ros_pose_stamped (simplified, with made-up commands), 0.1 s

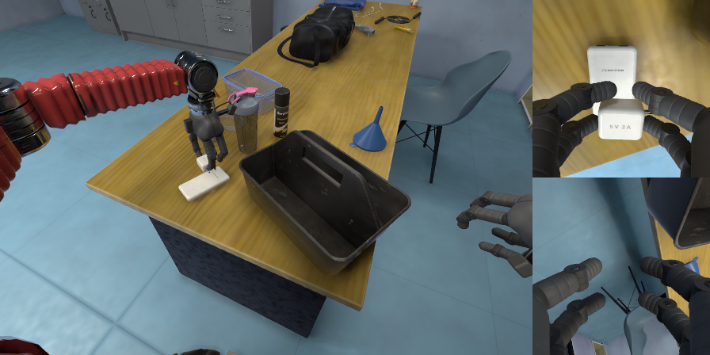R 473 -264 179, 50 17 -85, 41 82 41, 32, tips 18 -24 147, 18 24 147, -18 24 147, -18 -23 147. L 569 335 100, -3 1 -100, -56 -83 1, 12, tips 18 16 143, 18 -12 142, -18 -27 146, -18 27 146. Camera 111 25 575, 66 22 -72, 31 -95 0
right_pose: {position: {x: 0.4731, y: -0.2638, z: 0.1790}, orientation: {x: 0.260, y: 0.926, z: 0.156, w: 0.225}}
right_gripper: {position: 0.0325}
right_thumb: {thumb_x: 0.0184, thumb_y: -0.0240, thumb_z: 0.1469}
right_index: {index_x: 0.0184, index_y: 0.0245, index_z: 0.1469}
right_middle: {middle_x: -0.0184, middle_y: 0.0238, middle_z: 0.1467}
right_ring: {ring_x: -0.0184, ring_y: -0.0234, ring_z: 0.1466}
left_pose: {position: {x: 0.5693, y: 0.3348, z: 0.1002}, orientation: {x: -0.956, y: 0.294, z: 0.017, w: 0.002}}
left_gripper: {position: 0.0123}
left_thumb: {thumb_x: 0.0184, thumb_y: 0.0165, thumb_z: 0.1435}
left_index: {index_x: 0.0184, index_y: -0.0119, index_z: 0.1424}
left_middle: {middle_x: -0.0184, middle_y: -0.0268, middle_z: 0.1462}
left_ring: {ring_x: -0.0184, ring_y: 0.0270, ring_z: 0.1463}

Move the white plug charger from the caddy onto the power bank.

right_pose: {position: {x: 0.4732, y: -0.2638, z: 0.1789}, orientation: {x: 0.260, y: 0.926, z: 0.156, w: 0.225}}
right_gripper: {position: 0.0322}
right_thumb: {thumb_x: 0.0184, thumb_y: -0.0238, thumb_z: 0.1470}
right_index: {index_x: 0.0184, index_y: 0.0242, index_z: 0.1468}
right_middle: {middle_x: -0.0184, middle_y: 0.0237, middle_z: 0.1468}
right_ring: {ring_x: -0.0184, ring_y: -0.0233, ring_z: 0.1467}
left_pose: {position: {x: 0.5676, y: 0.3498, z: 0.0643}, orientation: {x: -0.956, y: 0.294, z: 0.016, w: 0.002}}
left_gripper: {position: 0.0116}
left_thumb: {thumb_x: 0.0184, thumb_y: 0.0163, thumb_z: 0.1434}
left_index: {index_x: 0.0184, index_y: -0.0112, index_z: 0.1415}
left_middle: {middle_x: -0.0184, middle_y: -0.0108, middle_z: 0.1412}
left_ring: {ring_x: -0.0184, ring_y: 0.0109, ring_z: 0.1413}
